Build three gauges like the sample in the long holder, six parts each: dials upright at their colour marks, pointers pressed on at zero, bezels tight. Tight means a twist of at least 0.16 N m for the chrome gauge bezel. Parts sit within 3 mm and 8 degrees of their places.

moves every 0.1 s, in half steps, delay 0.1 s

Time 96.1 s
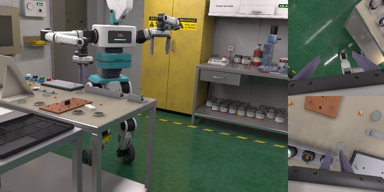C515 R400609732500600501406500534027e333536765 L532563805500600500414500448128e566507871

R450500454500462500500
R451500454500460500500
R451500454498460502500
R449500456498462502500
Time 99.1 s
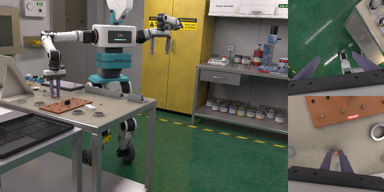C515 R364628699500600500423500436027e333539765 L532563805500600500414500448128e566507871

hold
R500500500
hold
hold
hold
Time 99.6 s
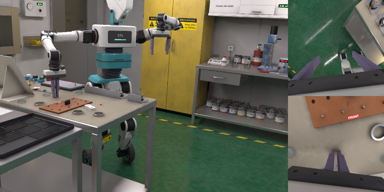C515 R365628699500600500423500436011e333539765 L533563805500600500414500448128e566507871

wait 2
R500478500
R500454500500502500500
R502432502500508500500
R505426505500516500500
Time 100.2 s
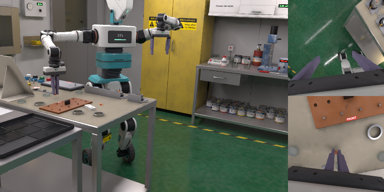C515 R365623699500600500423500436011e332539766 L532563805500600500414500448128e566507871

R519440516502526500500
R531460528502536500500
R540476536500538500500
R543486541500538500500
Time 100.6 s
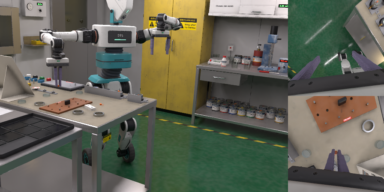C515 R368610703500600500412500452011e331537768 L533564805500600500414500448128e566507871

R545494543502538500500
R545498541502538498500
R545500541500538498500
R545500543500538500500
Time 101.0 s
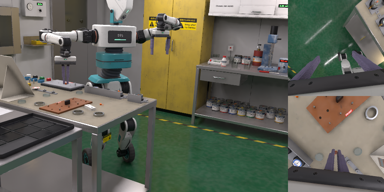C515 R378608712500600500402500479011e329537769 L533564805500600500414500448128e566507871

R547500543502538500500
R547500541502538498500
R545500541500538498500
R545500541500536498500
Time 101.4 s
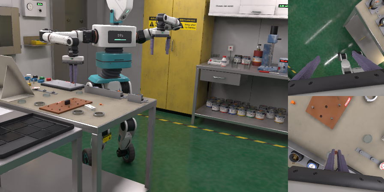C515 R390608722500600500401500512011e330537768 L533564805500600500414500448128e566507871

R547500541500536500500
R547502541502538500500
R545502543502538498500
R545500543500538498500
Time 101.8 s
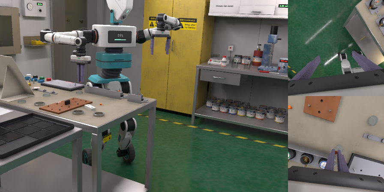C515 R400608731500600500408500539011e332537766 L533564805500600500414500448128e566507871

R545500541500538500500e520494479 Le500500500
R545502541502538500500e525492474
R545504541502538498500
R545508541500538498500
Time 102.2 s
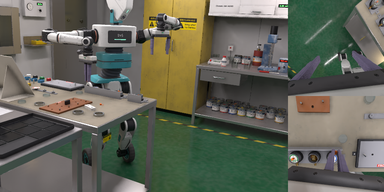C515 R410608741499600500423500564011e337537761 L533563805500600500414500448128e566507871

R544516539500538500500
R539526534500536500500
R523532520500528498500
R508532510500518498500
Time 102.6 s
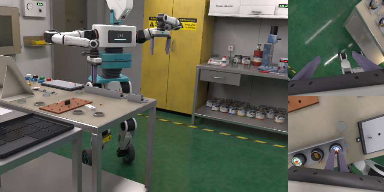C515 R418613748499600499443500582011e343538755 L533564805500600500414500448128e566507871

R501520504
R500508500500502500500
hold
hold
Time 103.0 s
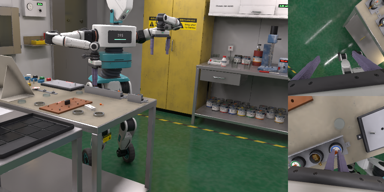C515 R419616749500600500448500585011e344539755 L533564805500600500414500448128e566507871

R500500500
hold
R500502500
R500506500
R498510500500502500500
R498514500
R500514500
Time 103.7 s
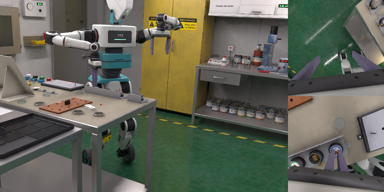C515 R419618749500600500448500586011e344540755 L533563805500600500414500448128e566507871

R500510500
R500512500
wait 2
R500504500
R500500502
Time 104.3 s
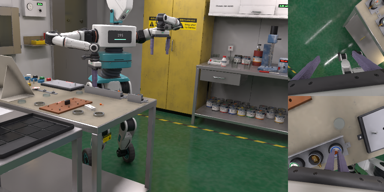C515 R419618749500600499448501586011e344540755 L532563805500600500414500448128e566507871

R502506502
R500510500
R500508500
hold
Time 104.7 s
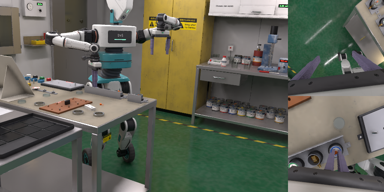C515 R419619749500600500448500586011e345540754 L533564805500600500414500448128e566507871

hold
R500508500
R500512500
R500518500
R500522500
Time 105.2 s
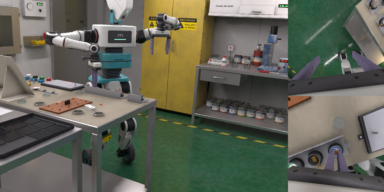C515 R419620749500600499448501586011e345540754 L532563805500600500414500448128e566507871

R498520500502500500500
hold
R498510500
R498504500
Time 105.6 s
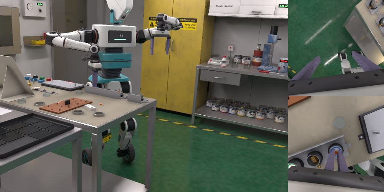C515 R419621749500600500448500586011e345541754 L533564805500600500414500448128e566507871

R498498500
R498492500
R500490500
hold
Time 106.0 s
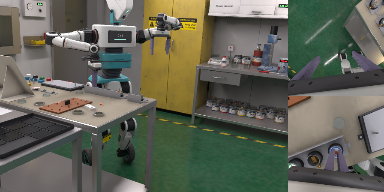C515 R419620749500600500448500586011e344541754 L533563805500600500414500448128e566507871

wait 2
R500502500
R500506500500500500510
R500506500500500500509
hold
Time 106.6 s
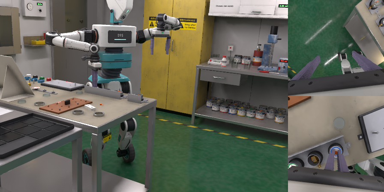C515 R419620749500600500448500586011e345541754 L533563805500600500414500448128e566507871

hold
R500496500
R498480500
R492460497500498500500
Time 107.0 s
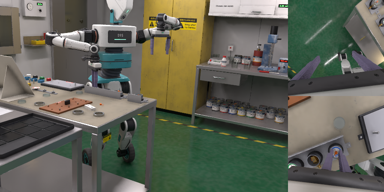C515 R419620749500600500448500586020e345541754 L533563805500600500414500448128e566507871

R469450482500496500500
R443452465500492500538
R423470455500492500500
R414488449500492502500
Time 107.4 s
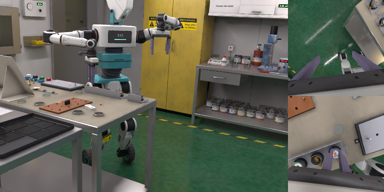C515 R414612746500600500447500585020e338538760 L533564805500600500414500448128e566507871

R410496447500492502500
R410500447500492500500
R410502449500492500500
R410500447500492502500
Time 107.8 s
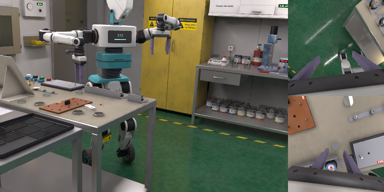C515 R393609734501600500441500581058e328537772 L533563805500600500414500448128e566507871

R410500447500492502500
R410500447500492502500e485504524
R410500447498492502500e491506517
R412500447498490502500e494504511
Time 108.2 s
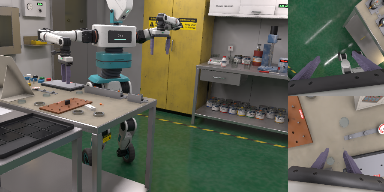C515 R373609722500600501436500577058e323537778 L533564805500600500414500448128e566508871

R412506449498490502500
R415518452500492502500
R434538461500494502500
R458554474498494502500
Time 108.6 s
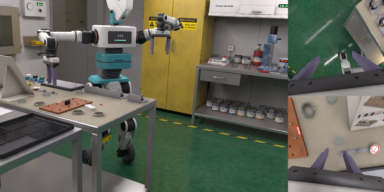C515 R354610711500600501431500572058e323537779 L533563805500600500414500448128e566508871

R480552486
R495542495
R500526500500500500500
hold
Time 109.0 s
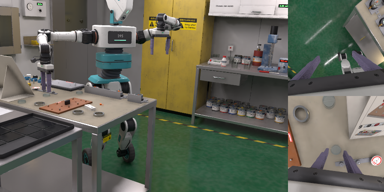C515 R348620707500600500429500570058e324538777 L532563805500600500414500448128e566508871

R502502500
hold
hold
hold
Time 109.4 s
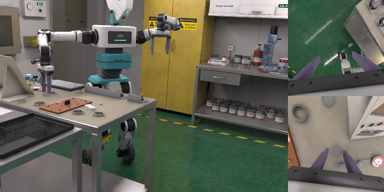C515 R348622707500600500429500570058e324538777 L533563805500600500414500448128e566508871

R498508500
R498514500
R500518500
R500516498
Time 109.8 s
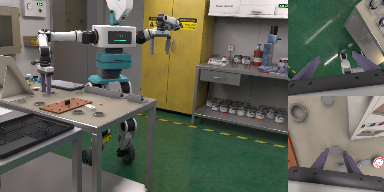C515 R348624707500600500429500570058e325538776 L532563805500600500414500448128e566508871

R500512498
R500506500
hold
hold
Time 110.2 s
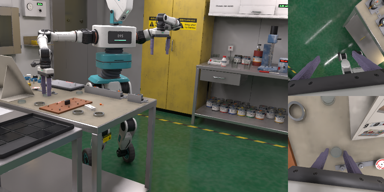C515 R348626707500600500429500570058e325538776 L533563805500600500414500448128e566508871

R500500500500500500480
hold
hold
hold
hold
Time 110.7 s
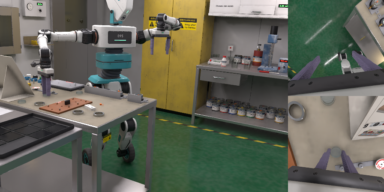C515 R348626707500600500429500570043e325538776 L533563805500600500414500448128e566508871

hold
R500500500500500500492
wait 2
R500480500
R500456500
R506428503
R517414509
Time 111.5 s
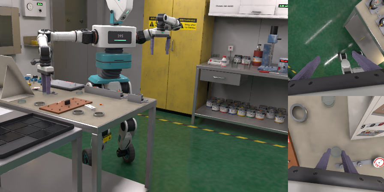C515 R348622707500600500429500570042e324538777 L532563805500600500414500448128e566508871

R544430526
R572458542
R586482551
R590494553
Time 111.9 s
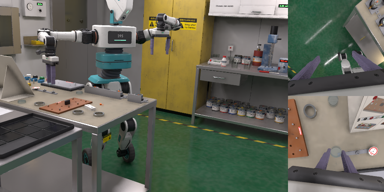C515 R357607713500600500429500570042e323537780 L532563805500600500414500448128e566508871

R591500556
R592502554
R594502554
R594500554
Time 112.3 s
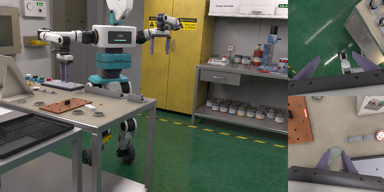C515 R377606724499600500429500570042e324537778 L532563805500600500414500448128e566508871

R592500554
R590500553
R590502553
R590504553e547506444
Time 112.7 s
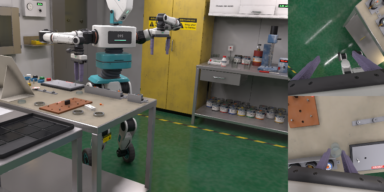C515 R397606736499600500429500570042e330539769 L532563805500600500414500448128e566508871

R588512551e553504443
R581522545e556510447
R553534532e543516465
R526540515500498498500e519512485
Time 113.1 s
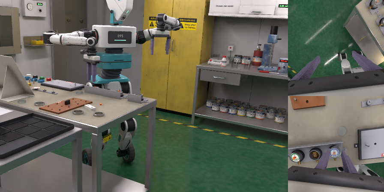C515 R414608746499600500429500570042e342541757 L533564805500600500414500448128e566508871

R508528503
R502510500
R500502500
hold
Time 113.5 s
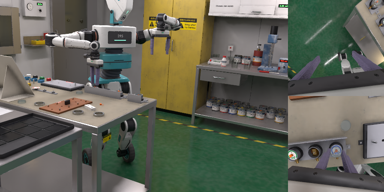C515 R419615749500600500428500570042e344542755 L532563805500600500414500448128e566508871

hold
R498506502
R498512502502500500500
R498516500
R500516500
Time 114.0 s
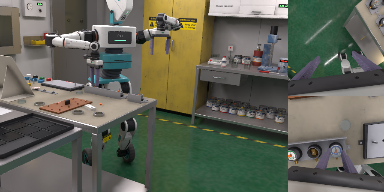C515 R419616749500600500428500570042e344543755 L533563805500600500414500448128e566508871

R500512500
R500510500
hold
hold
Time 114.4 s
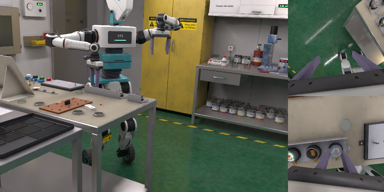C515 R419618749500600501428499570043e344543755 L533563805500600500414500448128e566508871

R500504500
R500500500
R500504500
R500508500
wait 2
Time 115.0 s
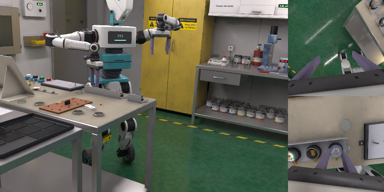C515 R419618749500600501428499570042e344543755 L533563805500600500414500448128e566508871

R500504500
R500500500
R500504500
R500508500
hold
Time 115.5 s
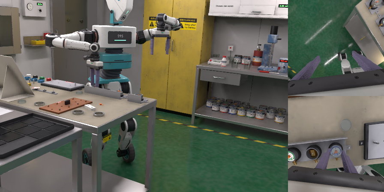C515 R419618749500600501428499570042e344543755 L533564805500600500414500448128e566508871

hold
R500504498
R500500498
R500504498
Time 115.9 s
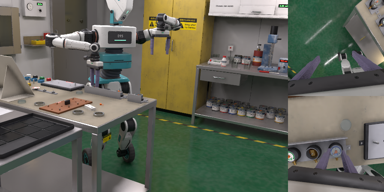C515 R419618749500600501428499570042e344543755 L533563805500600500414500448128e566508871

R500508500
R500508500
hold
hold
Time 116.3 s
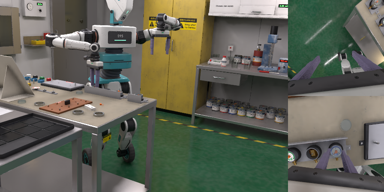C515 R419618749500600501428499570042e344543755 L533563805500600500414500448128e566508871

R500504498
R500500498
R500502498
R500508498
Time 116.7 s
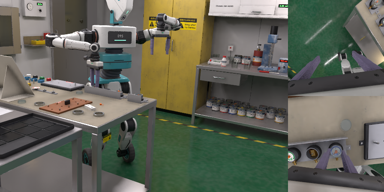C515 R419618749500600501428499570042e344543755 L533564805500600500414500448128e566508871

hold
hold
R500502500
hold
R500502500500500500510
